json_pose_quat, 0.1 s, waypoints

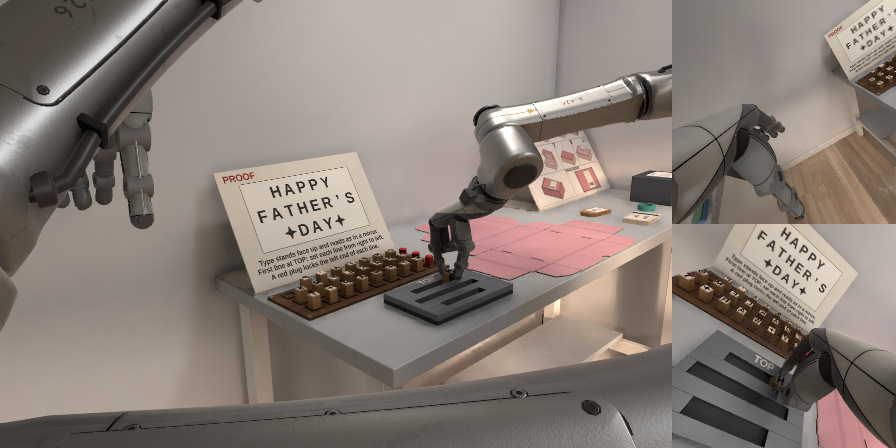R 669 -250 39, 1 -2 -100, 99 -17 2, 6, tips 16 36 134, 18 68 135, 7 49 67, -12 46 60. L 585 335 280, 0 0 -100, -100 0 0, 104, tips 9 10 133, 25 -112 135, 6 -113 135, -11 -113 131. Base. Camera 142 495 364, 72 -65 -25, -68 -73 -5
{"right": {"position": [0.669, -0.250, 0.039], "rotation": [0.010, 0.765, 0.644, 0.000], "gripper": 0.006, "thumb": [0.016, 0.036, 0.134], "index": [0.018, 0.068, 0.135], "middle": [0.007, 0.049, 0.067], "ring": [-0.012, 0.046, 0.060]}, "left": {"position": [0.585, 0.335, 0.280], "rotation": [0.001, 0.707, -0.707, -0.001], "gripper": 0.104, "thumb": [0.009, 0.010, 0.133], "index": [0.025, -0.112, 0.135], "middle": [0.006, -0.113, 0.135], "ring": [-0.011, -0.113, 0.131]}, "base": [0.000, 0.000, 0.000]}

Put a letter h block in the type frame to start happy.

{"right": {"position": [0.668, -0.250, 0.043], "rotation": [0.012, 0.765, 0.644, -0.004], "gripper": 0.011, "thumb": [0.015, 0.033, 0.134], "index": [0.018, 0.071, 0.135], "middle": [0.007, 0.048, 0.068]}, "left": {"position": [0.584, 0.335, 0.280], "rotation": [0.001, 0.707, -0.707, 0.000]}}
